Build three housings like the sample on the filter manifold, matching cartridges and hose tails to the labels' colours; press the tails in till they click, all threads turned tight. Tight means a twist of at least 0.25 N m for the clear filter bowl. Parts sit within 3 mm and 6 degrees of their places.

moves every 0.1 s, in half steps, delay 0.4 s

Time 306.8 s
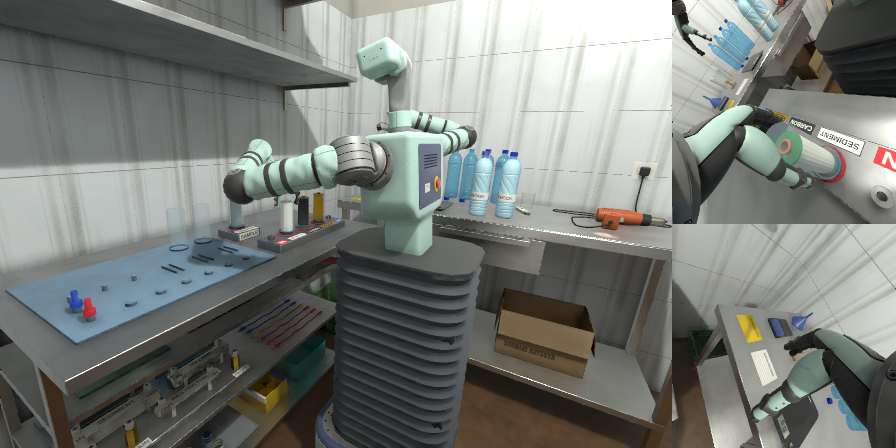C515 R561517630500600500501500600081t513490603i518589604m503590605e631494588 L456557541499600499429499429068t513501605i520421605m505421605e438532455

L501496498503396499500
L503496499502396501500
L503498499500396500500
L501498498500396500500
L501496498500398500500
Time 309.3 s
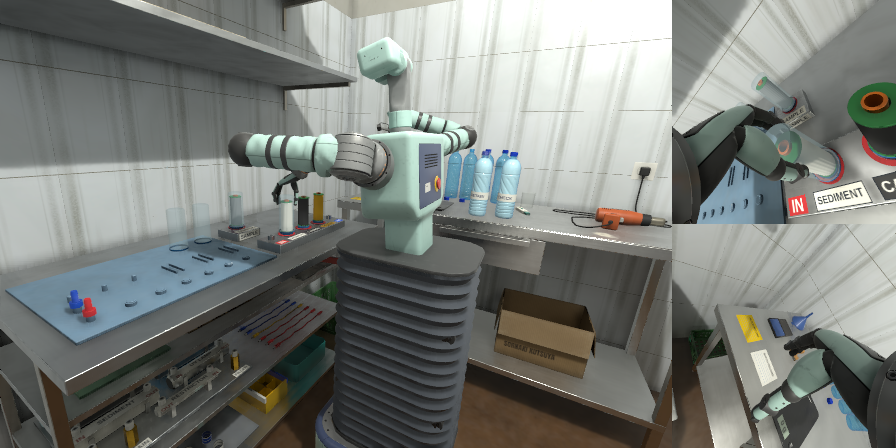C515 R561517630500600500501500600081t513490603i518589604m503590605e631494588 L456557541500600500597500476051t514492605i520430606m505429605e439508472

L500498496502600501500e495584421
L500498496502602501500
L499498497500602500500
L499498497501602498500
L499498497501602498500e505526485
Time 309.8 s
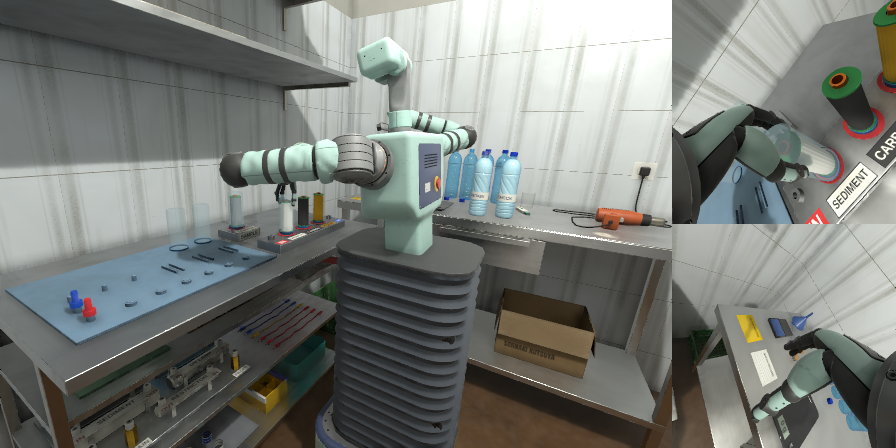C515 R561517630500600500501500600081t513490603i518589604m503590605e631494588 L457557541500600499563499422051t513493604i521430605m505429605e437524457

L498498499501600498500
L498498499501600498500
L498498499500602500500e508504547
L500498500500602500500
L500498500500602500500t498471495
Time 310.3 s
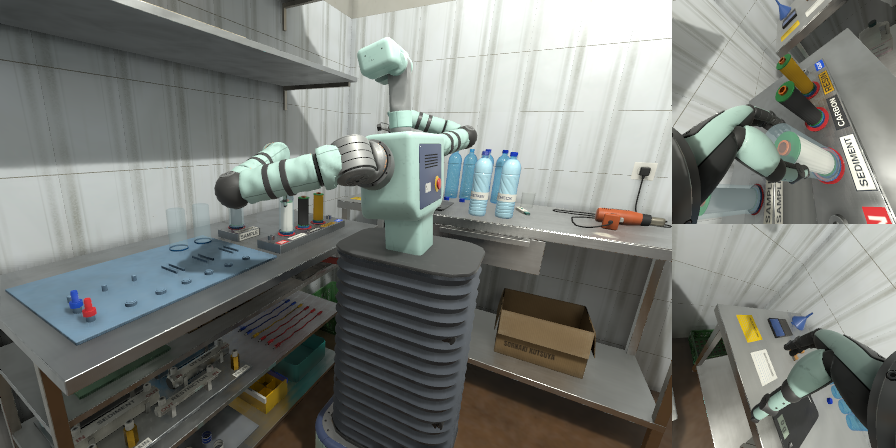C515 R561517630500600500501500600081t513490603i518589604m503590605e631494588 L457557541500600499472499404051t514493604i521431605m506430605e438532450

L500498500500602500500
L499498502500602500500
L501498503500602500500
L501498503500580500500
L501496503499540502500
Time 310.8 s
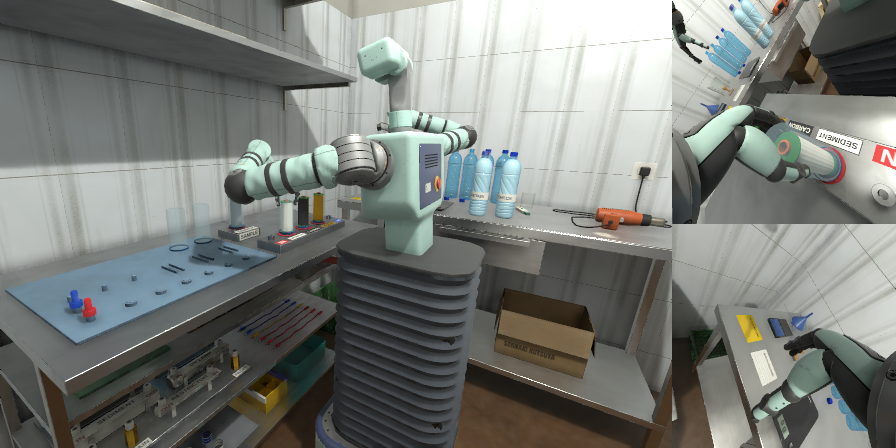C515 R561517630500600500501500600081t513490603i518589604m503590605e631494588 L457557540500600500405500467051t515493604i521430605m506430605e440529465

hold
Lt496471494
hold
L501498498500500500500
hold
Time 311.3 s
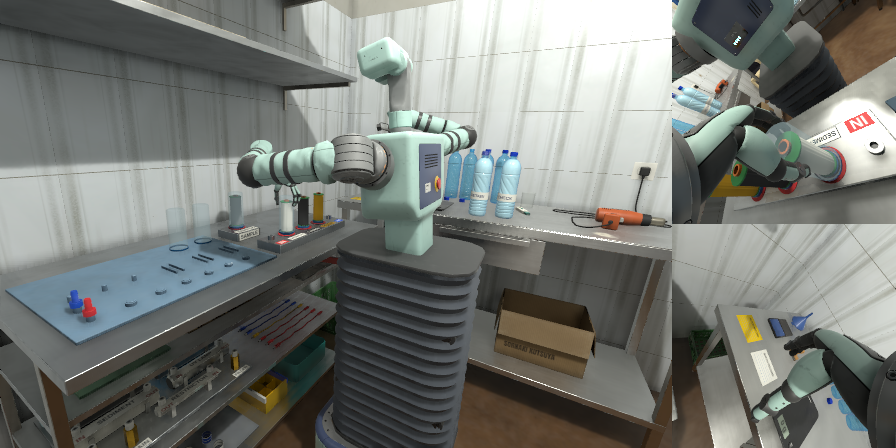C515 R561517630500600500501500600081t513490603i518589604m503590605e631494588 L456557540500600500403500523051t516493604i521430605m506430605e443522478

hold
hold
L503498503t498483498i499509499m500509499
Lt500497500i500501500m500502500
Lt500501500i500499500m500499500
Lt500501500i500499500m500499500
